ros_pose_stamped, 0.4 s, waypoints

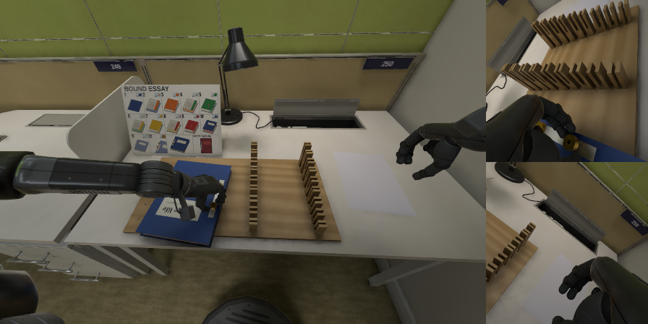R 466 -280 265, 0 0 -100, 99 17 0, 30, tips 15 25 124, 24 69 125, 7 69 126, -10 40 66, -21 39 59. L 390 188 64, -1 1 -100, -78 62 1, 26, tips 15 -26 124, 24 -67 125, 7 -68 125, -10 -41 65, -22 -39 59. Base. Head 13 40. Camera 130 19 559, 67 17 -72, 22 -98 -2
right_pose: {position: {x: 0.4659, y: -0.2799, z: 0.2650}, orientation: {x: -0.644, y: -0.765, z: 0.000, w: 0.002}}
right_gripper: {position: 0.0296}
right_thumb: {thumb_x: 0.0148, thumb_y: 0.0246, thumb_z: 0.1242}
right_index: {index_x: 0.0238, index_y: 0.0692, index_z: 0.1255}
right_middle: {middle_x: 0.0066, middle_y: 0.0692, middle_z: 0.1255}
right_ring: {ring_x: -0.0098, ring_y: 0.0404, ring_z: 0.0660}
right_little: {little_x: -0.0215, little_y: 0.0389, little_z: 0.0595}
left_pose: {position: {x: 0.3902, y: 0.1883, z: 0.0642}, orientation: {x: 0.434, y: -0.901, z: -0.005, w: 0.003}}
left_gripper: {position: 0.0264}
left_thumb: {thumb_x: 0.0149, thumb_y: -0.0262, thumb_z: 0.1239}
left_index: {index_x: 0.0242, index_y: -0.0674, index_z: 0.1250}
left_middle: {middle_x: 0.0067, middle_y: -0.0679, middle_z: 0.1252}
left_ring: {ring_x: -0.0099, ring_y: -0.0408, ring_z: 0.0647}
left_little: {little_x: -0.0218, little_y: -0.0395, little_z: 0.0586}
base: {forward: 0.0000, left: 0.0000, turn_left: 0.000}
head: {pan: 0.222, tilt: 0.694}

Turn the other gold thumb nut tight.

right_pose: {position: {x: 0.4659, y: -0.2800, z: 0.2649}, orientation: {x: -0.644, y: -0.765, z: 0.000, w: 0.002}}
right_gripper: {position: 0.0297}
right_thumb: {thumb_x: 0.0149, thumb_y: 0.0249, thumb_z: 0.1242}
right_index: {index_x: 0.0238, index_y: 0.0687, index_z: 0.1254}
right_middle: {middle_x: 0.0066, middle_y: 0.0684, middle_z: 0.1255}
right_ring: {ring_x: -0.0098, ring_y: 0.0404, ring_z: 0.0661}
right_little: {little_x: -0.0213, little_y: 0.0389, little_z: 0.0595}
left_pose: {position: {x: 0.3919, y: 0.1880, z: 0.0646}, orientation: {x: 0.724, y: -0.690, z: -0.003, w: 0.000}}
left_gripper: {position: 0.0267}
left_thumb: {thumb_x: 0.0149, thumb_y: -0.0260, thumb_z: 0.1239}
left_index: {index_x: 0.0242, index_y: -0.0672, index_z: 0.1250}
left_middle: {middle_x: 0.0067, middle_y: -0.0680, middle_z: 0.1251}
left_ring: {ring_x: -0.0099, ring_y: -0.0398, ring_z: 0.0660}
left_little: {little_x: -0.0217, little_y: -0.0395, little_z: 0.0593}
base: {forward: 0.0000, left: 0.0000, turn_left: 0.001}
head: {pan: 0.224, tilt: 0.694}
